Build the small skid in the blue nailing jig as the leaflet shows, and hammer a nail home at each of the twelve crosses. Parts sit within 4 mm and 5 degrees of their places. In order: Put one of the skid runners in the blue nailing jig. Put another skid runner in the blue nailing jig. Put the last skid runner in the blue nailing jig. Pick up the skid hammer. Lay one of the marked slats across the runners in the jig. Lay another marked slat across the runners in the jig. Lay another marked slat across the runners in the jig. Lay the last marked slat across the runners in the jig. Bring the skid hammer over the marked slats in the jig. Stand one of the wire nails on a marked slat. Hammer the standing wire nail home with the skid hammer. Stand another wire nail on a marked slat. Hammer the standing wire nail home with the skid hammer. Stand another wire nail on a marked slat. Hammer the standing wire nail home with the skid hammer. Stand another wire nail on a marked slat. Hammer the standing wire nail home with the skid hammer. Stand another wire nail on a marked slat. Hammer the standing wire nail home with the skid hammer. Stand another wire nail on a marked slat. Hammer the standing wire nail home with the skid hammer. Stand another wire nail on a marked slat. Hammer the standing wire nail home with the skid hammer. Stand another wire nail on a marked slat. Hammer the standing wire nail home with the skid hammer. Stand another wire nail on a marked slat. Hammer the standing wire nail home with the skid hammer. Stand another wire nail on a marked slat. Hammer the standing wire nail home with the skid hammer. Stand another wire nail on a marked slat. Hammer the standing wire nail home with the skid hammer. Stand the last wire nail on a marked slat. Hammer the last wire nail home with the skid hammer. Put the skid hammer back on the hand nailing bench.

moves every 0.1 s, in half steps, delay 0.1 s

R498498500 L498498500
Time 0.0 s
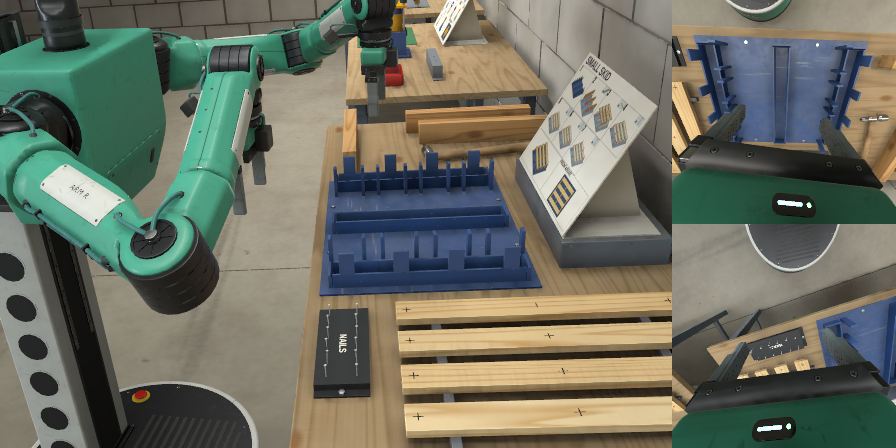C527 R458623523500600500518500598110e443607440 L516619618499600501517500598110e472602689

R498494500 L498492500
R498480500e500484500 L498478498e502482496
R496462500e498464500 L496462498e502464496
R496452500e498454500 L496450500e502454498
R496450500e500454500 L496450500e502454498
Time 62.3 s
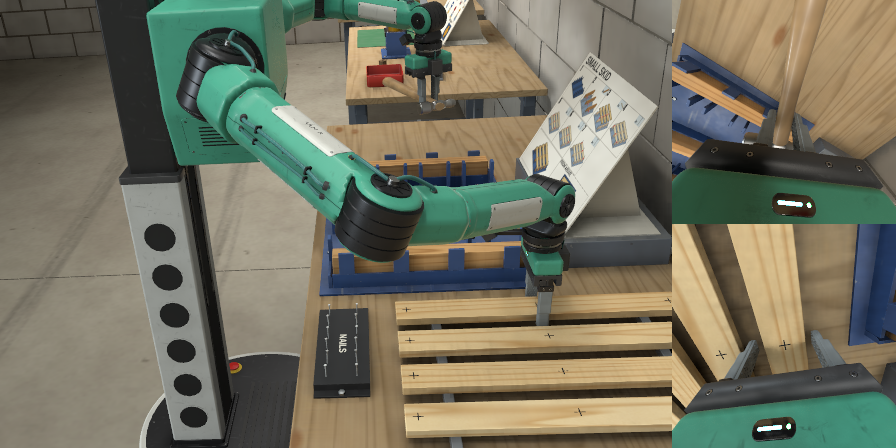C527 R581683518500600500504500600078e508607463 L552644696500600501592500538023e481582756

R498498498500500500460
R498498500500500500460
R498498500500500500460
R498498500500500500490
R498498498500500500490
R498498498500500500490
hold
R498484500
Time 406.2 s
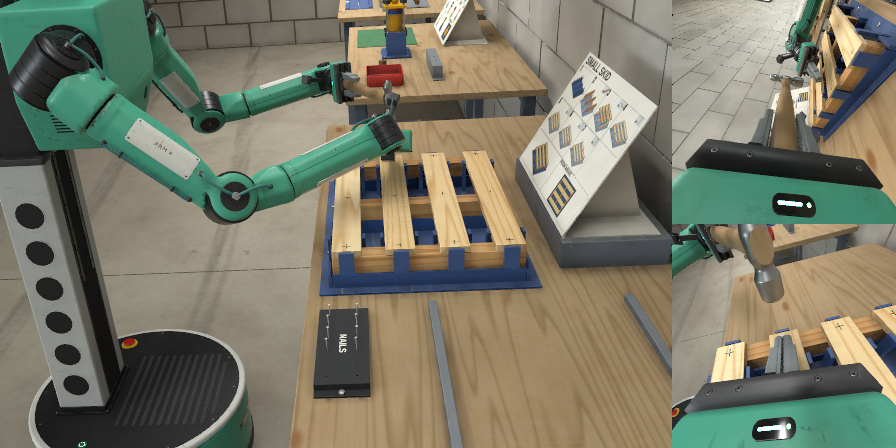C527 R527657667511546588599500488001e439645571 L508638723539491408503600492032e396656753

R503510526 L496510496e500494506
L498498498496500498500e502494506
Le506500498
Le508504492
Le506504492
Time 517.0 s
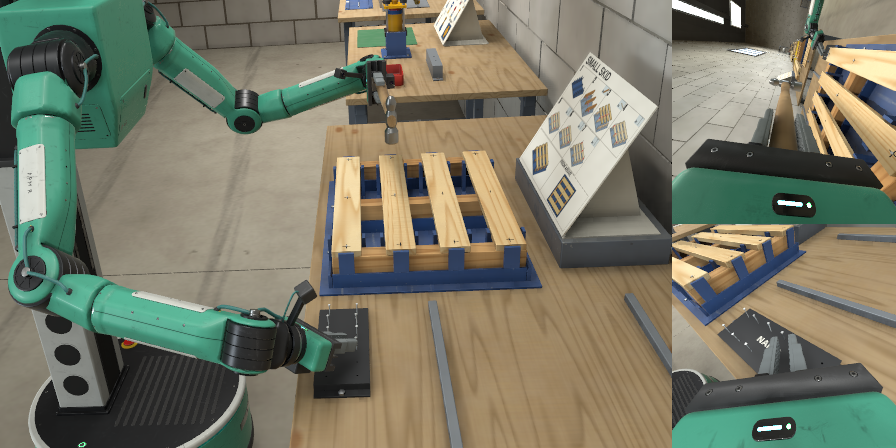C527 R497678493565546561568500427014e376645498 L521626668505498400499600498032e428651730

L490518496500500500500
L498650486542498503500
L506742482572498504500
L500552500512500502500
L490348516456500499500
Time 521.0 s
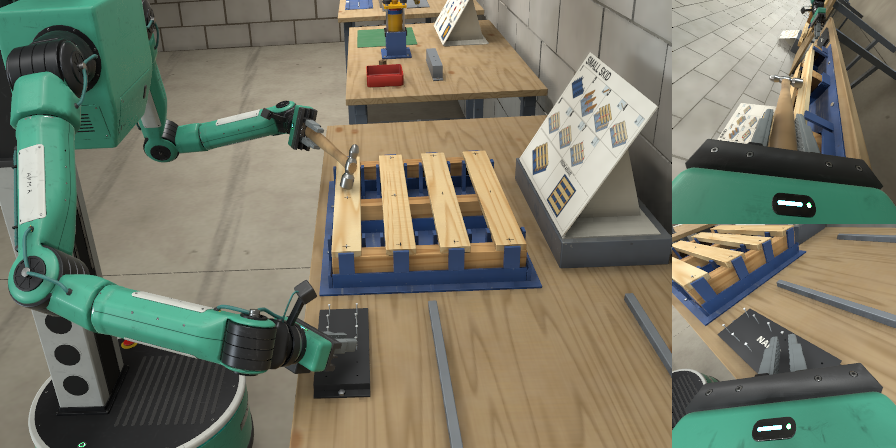C527 R496678493565546561568500427014e376645498 L481656677542500409470594486032e367670736

L514504508483502534500
L512506508483500532500
L512506506485500532500
L512506506485500534500
L512508506485500534500
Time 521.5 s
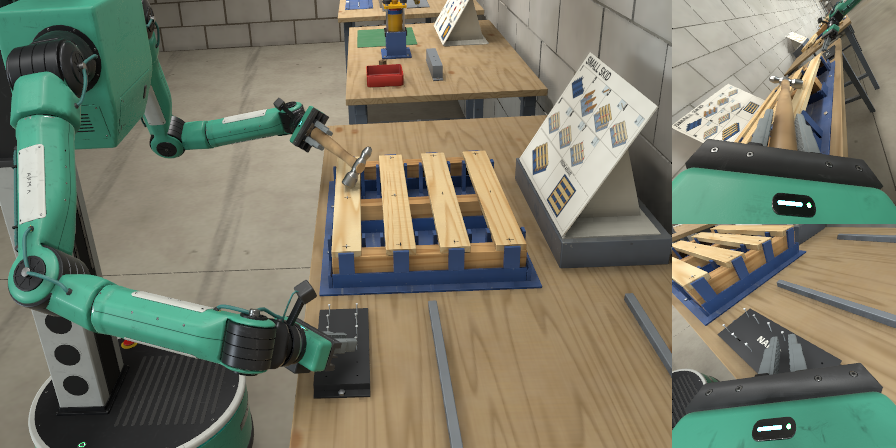C527 R496678493565546561568500427014e376645498 L485658679541500409441576474032e371669739

L512508506485500534500
L510510506487500534500
L508512506487500534500
L508512506485500534500
L508512506487502534500
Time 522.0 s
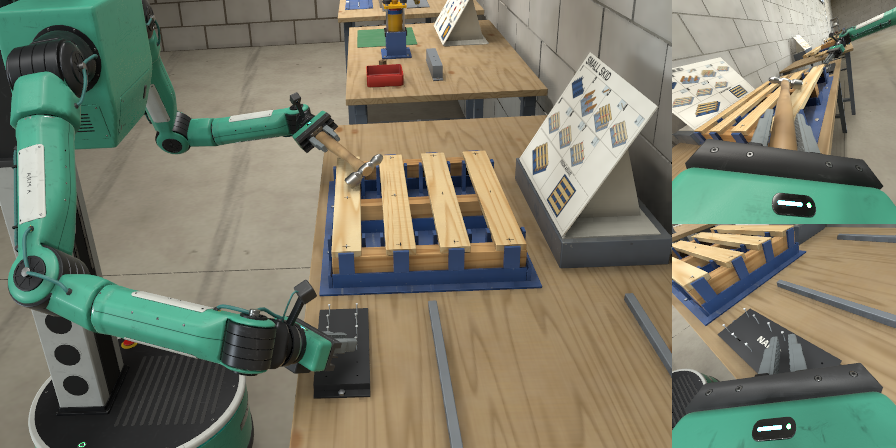C527 R496678493565546561568500427014e376645498 L488661680540501408419548465032e375667742

L508512504487502534500
L506514504487502534500
L504514504487502534500
L502514504487502534500
L500510502489502530500
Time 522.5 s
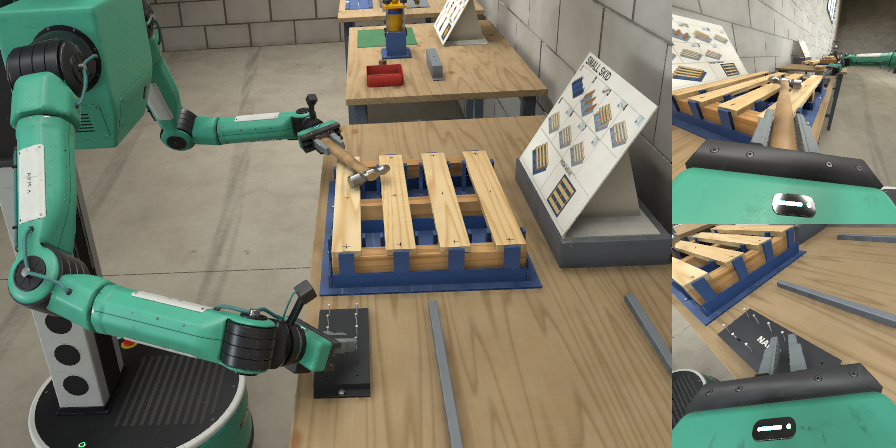C527 R496678493565546561568500427014e376645498 L491665681538502408408513462032e378666745

L500508502491502522500
L498508502494500512500
hold
L498504502498500500500
hold
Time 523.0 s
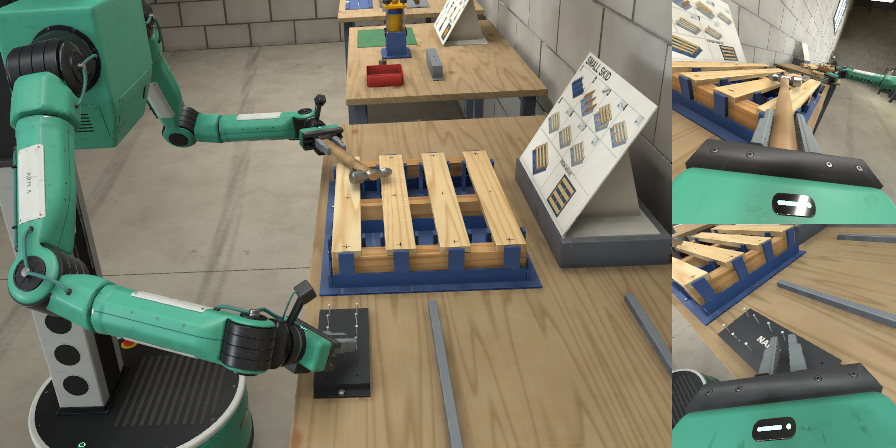C527 R496678493565546561568500427014e376645498 L491666681538503407408494462032e379664747

L498504500498500500528
hold
hold
L498496502
hold
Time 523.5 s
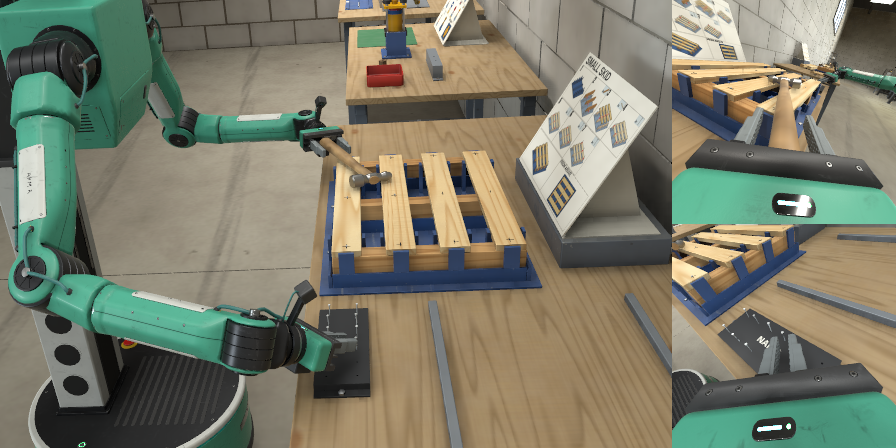C527 R497678493565546561568500427014e376645498 L491667681538503407408494462060e379665746

hold
L496496504
L491480520
L483462538
L478450559498500494500
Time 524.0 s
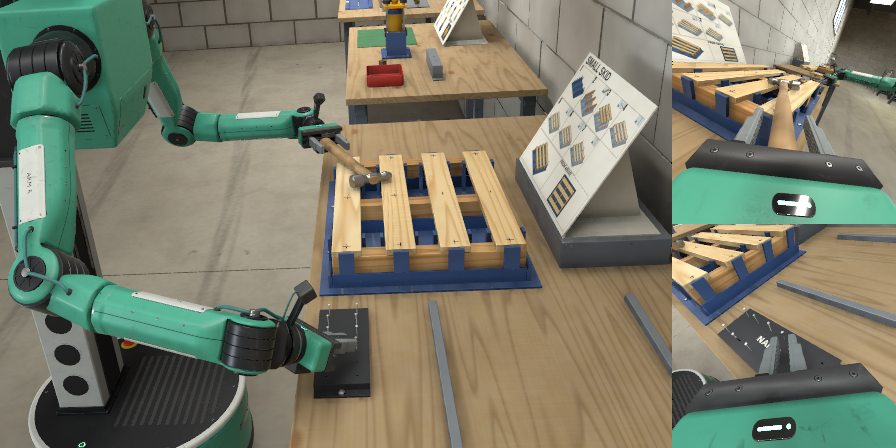C527 R497678493565546561568500427014e376645498 L490664684538503407408494462060e378664748

L474446571496500490500
L476452563496500490500
L479464547498500492500
L489480524
L496494508
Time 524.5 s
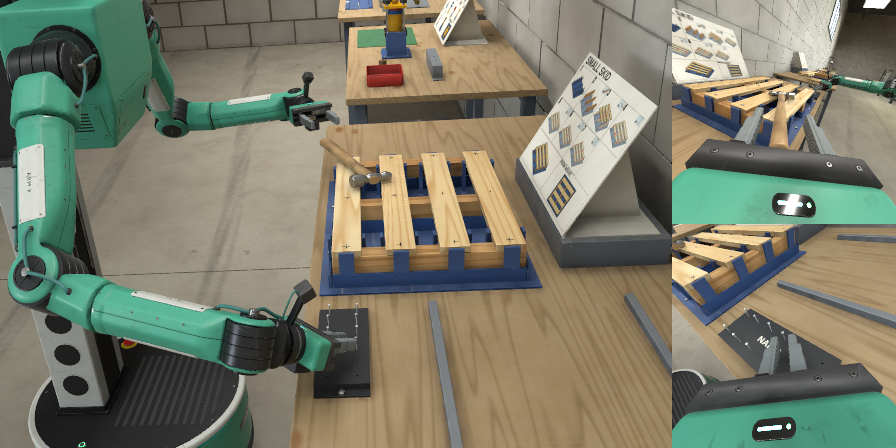C527 R496678493565546561568500427014e376645498 L485652698538498408408499462060e372660755

hold
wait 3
L498500502
L500504502
hold
hold
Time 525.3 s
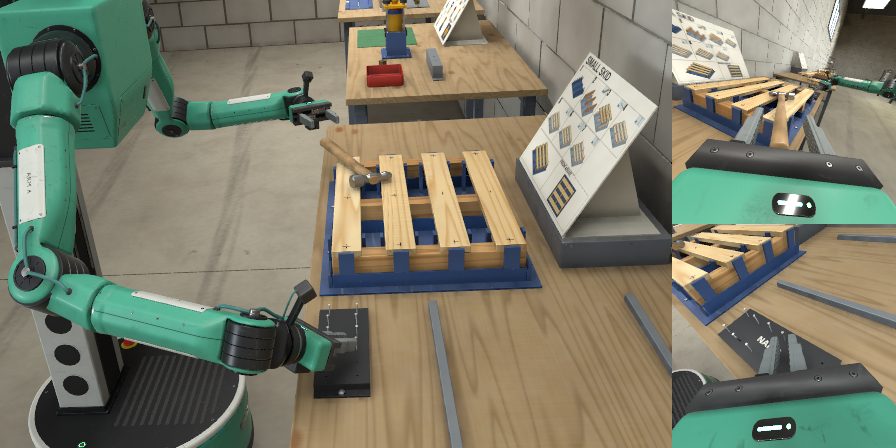C527 R496678493565546561568500427014e376645498 L485653699538498407407499462060e371659755

hold
L502516490
L507534476498500502500
L511544466496500504500
L513546462496500506500
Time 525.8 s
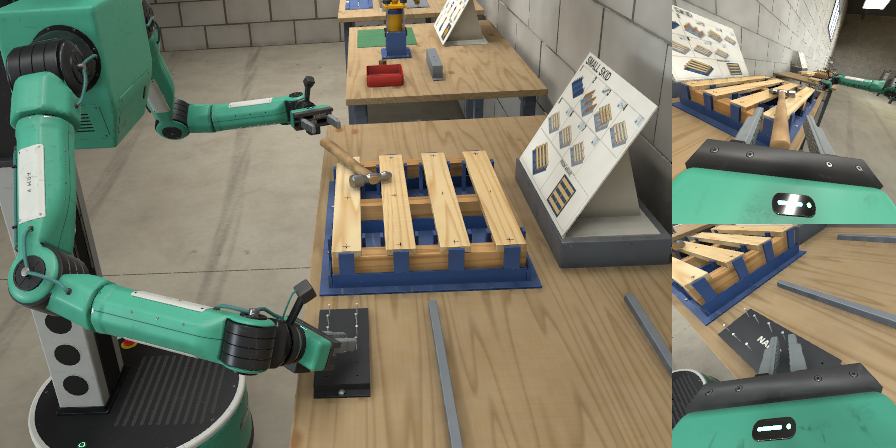C527 R496678493565546561568500427014e376645498 L486657696538498407407498462060e372661753

L513538460
L513526460500500502500
L513516464500500502500
L513510468
L511504472
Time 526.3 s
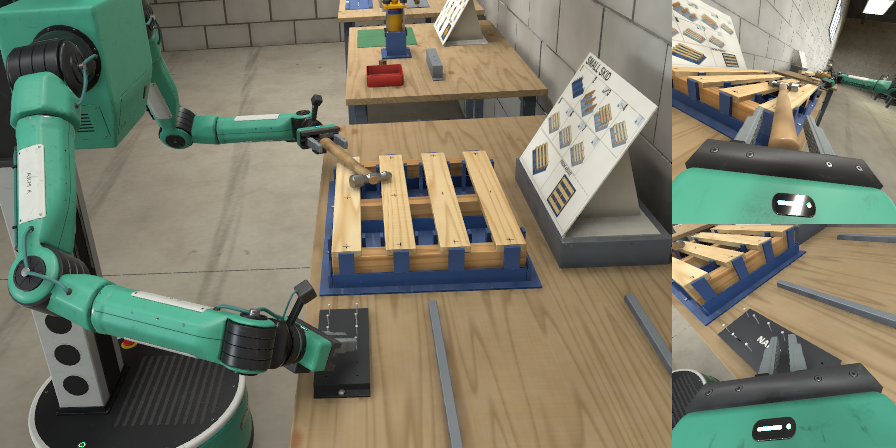C527 R496678493565546561568500427014e376645498 L490666685538497407407494463060e377665745

L507500476
L504498488
hold
hold
L498498500500500500460
L498498500500500500460
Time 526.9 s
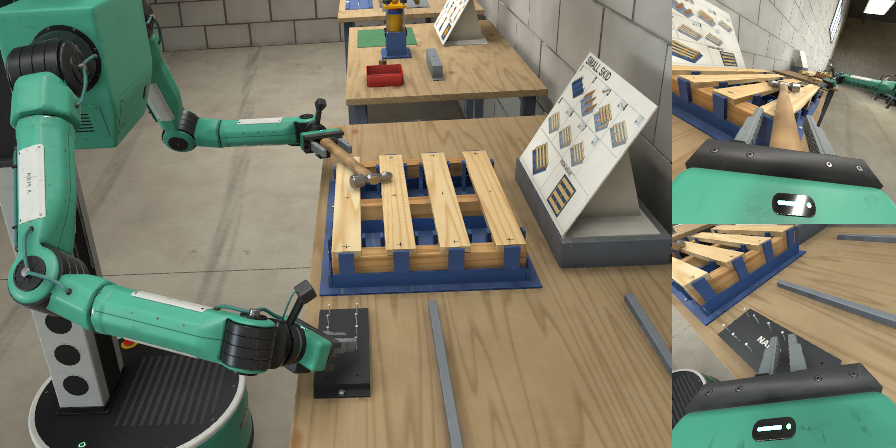C527 R496678493565546561568500427014e376645498 L492667680538497407407494462060e379666743

L498498500500500500460
L498498500500500500461
hold
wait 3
L498498502500500498500
L498498500504500490500
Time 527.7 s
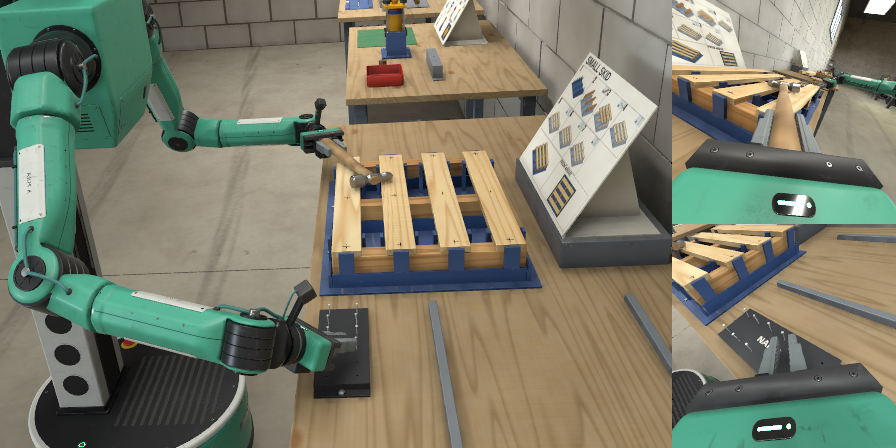C527 R496678493565546561568500427014e376645498 L492666680538497407408494462032e379666743

L496494500507500480500
L494488500511500472500
L494484498515500466500
L492484498515498464500
L490484498515498464500
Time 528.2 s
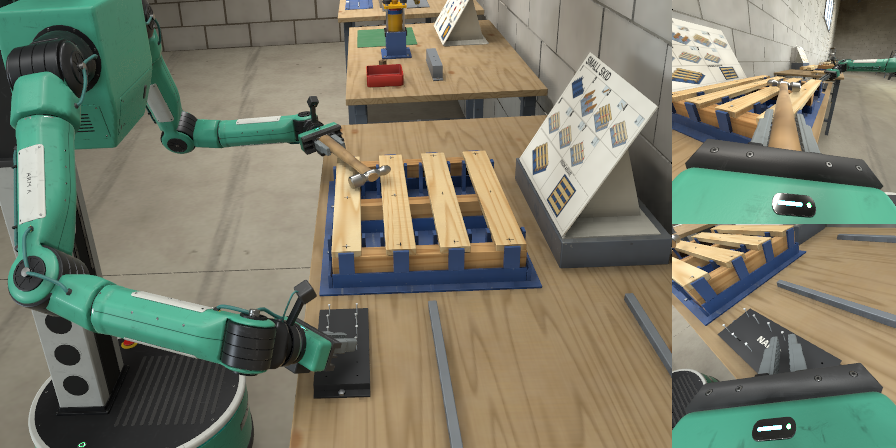C527 R496678493565546561568500427014e376645498 L491664680537498407409519463032e378667742

L490484498515498464500
L488484498513500464500
L488484496513498462500
L486486496515498464500
L486486496515498464500
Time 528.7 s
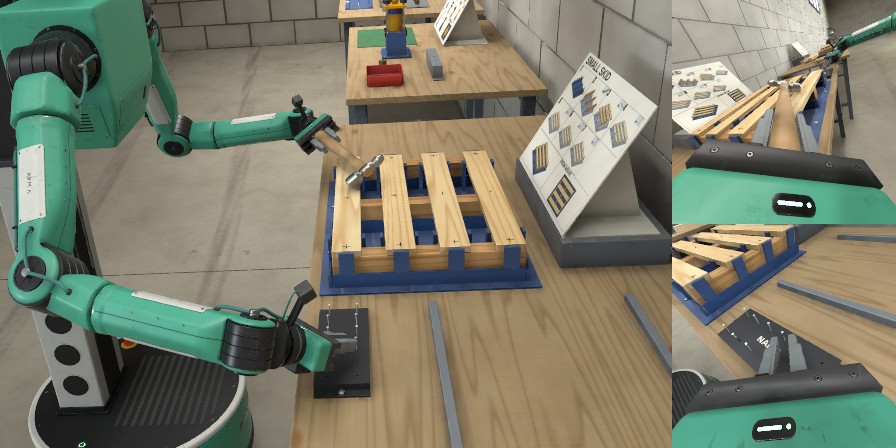C527 R496678493565546561568500427014e376645498 L488661679538498407422553467032e376668739

L486488496513500464500
L484490496513500464500
L484490494515498464500
L484490494515498464500
L484492494513500464500
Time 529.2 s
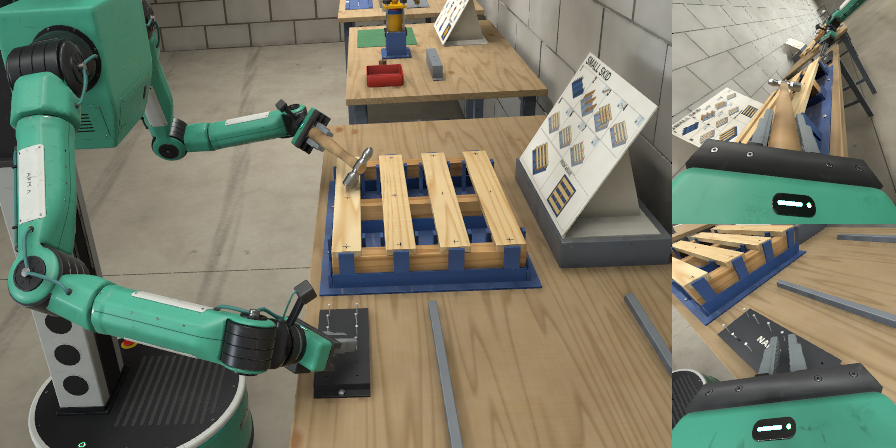C527 R496678493565546561568500427014e376645498 L484658677538498407446580476032e372670737

L484494494513500464500
L482494494513498464500
L482494494513498466500
L484496496513500468500
L484498496511500468500
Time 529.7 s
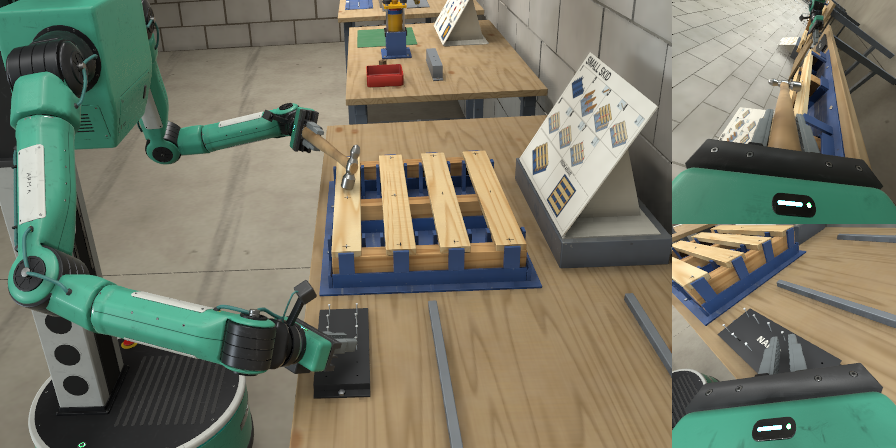C527 R496678493565546561568500427014e376645498 L480657675538498407475596488032e368671733

L484500496511500470500
L486500496509500472500
L488496496507500476500
L492480498504500486500
L496464500
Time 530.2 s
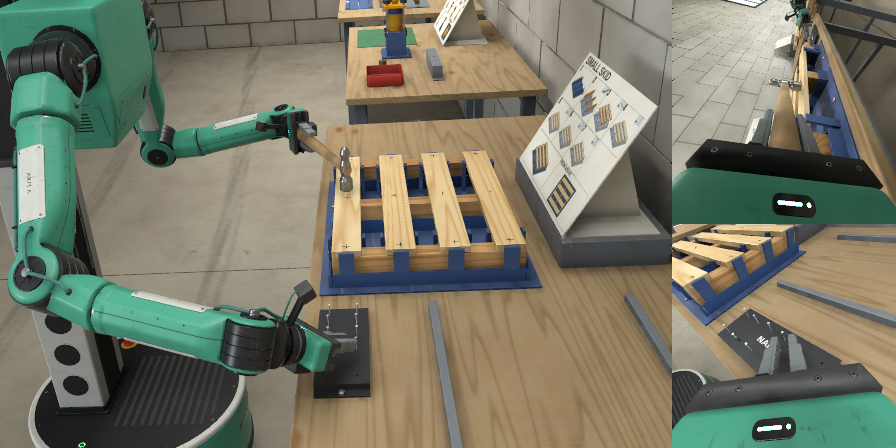C527 R496678493565546561568500427014e376645498 L477656674538498407500600498032e365672731

L498456502
L498458502
L498470502492500496500
hold
hold
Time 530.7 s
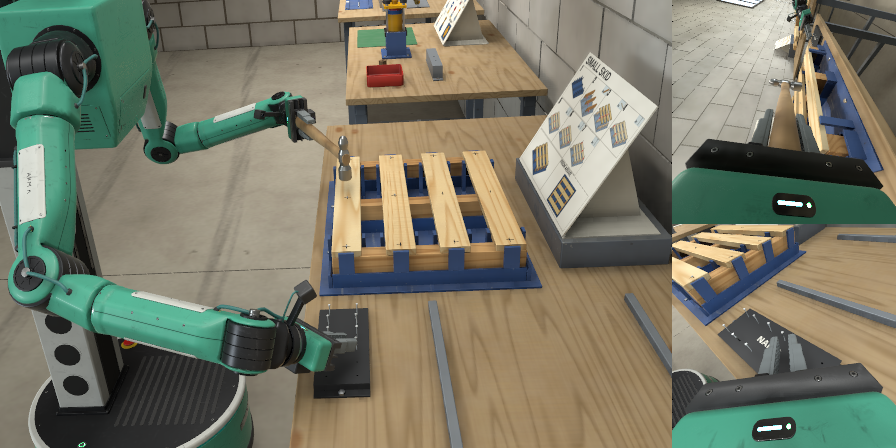C527 R496678493565546561568500427014e376645498 L477649674537499407501600499032e367671734

hold
L498468500492500496500
L506442500
L536438495492508496500
L568450488492516498500
L590466486492518498500
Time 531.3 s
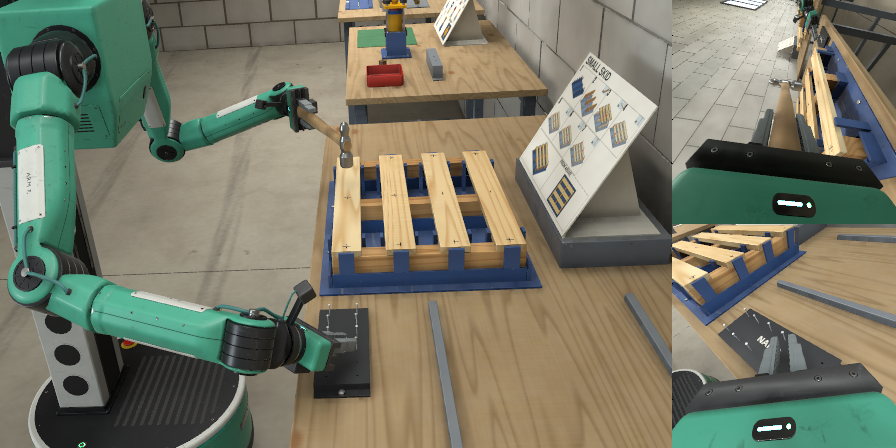C527 R496678493565545561568500427014e376645498 L480640673535498406501600498032e374670736

L598482485492518498500
L598490485492518496500
L598490483492518496500
L596492483494518498500
L592498486494516498500
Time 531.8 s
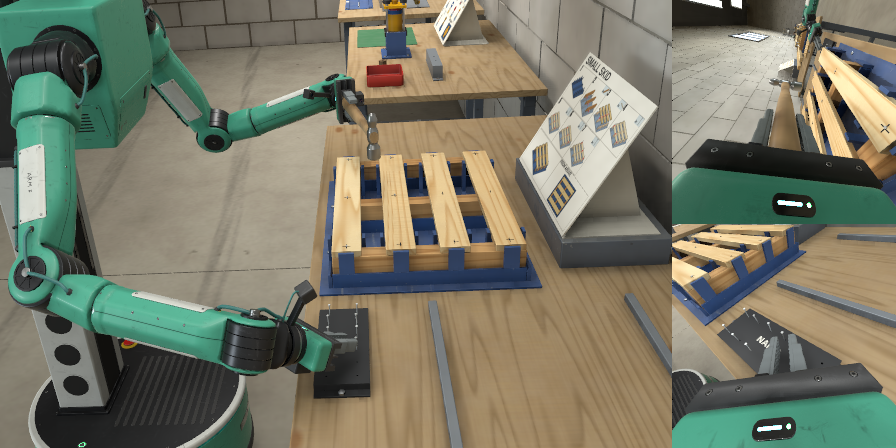C527 R497678493565546561568500427014e376645498 L507636669515495401501600495032e409663731

L562516490494510498500
L528530495492504500500
L504524500
hold
hold
